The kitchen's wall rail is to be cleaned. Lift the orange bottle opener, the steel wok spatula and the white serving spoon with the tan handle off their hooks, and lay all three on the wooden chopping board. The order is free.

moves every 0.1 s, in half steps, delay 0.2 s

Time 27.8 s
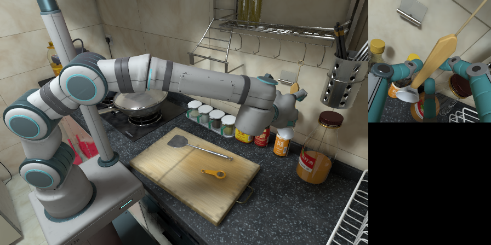C535 R588607415570529566568500427034t500475680i524514680m476514679e440549369

Rt500518491i481488489m518489489
Ri484488491m515489491
Ri490488493m509489494
Rt500516492i498489497m503490497
Ri499488497m502489497
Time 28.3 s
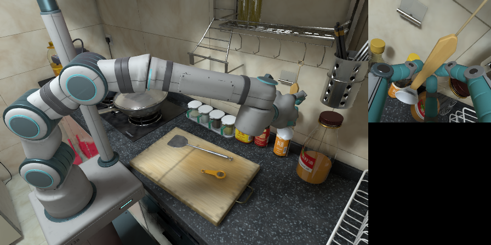C535 R588607415570529566568500427019t500477679i512513674m487512674e440549369

hold
Ri499487497m502488497
R499498498
R495494496
R490492490t500518491i500487497m501489497
R488492487
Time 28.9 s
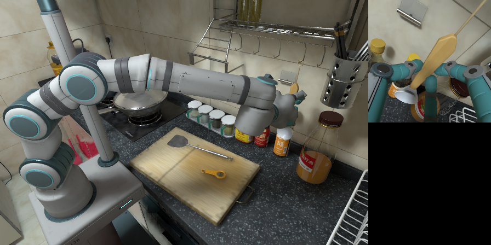C535 R588607415570529566568500427020t500476679i513512675m487511675e440549369

R486490485i501487497m499488497
R484484485
R481482482t500519490i502487497m498488497
R476482478
R469484473500498500500
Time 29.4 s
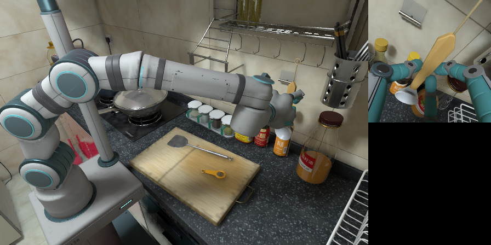C535 R584605412570529565568500427020t500475679i514511675m487511675e436547368

R461492469
R449502466492492499500
R437510467479484498500t500520489i503488498m497488498
R434518472472476499500
R434522482466472498500
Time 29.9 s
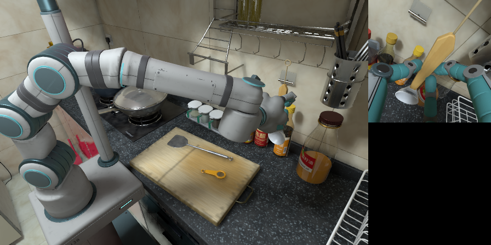C535 R574602405568530566570498429020t500475679i514511675m486511675e428542365

R437528490462470499500
R438530494462468499500
R439536499462468499500
R438536501462468499500
R438536504460468500500
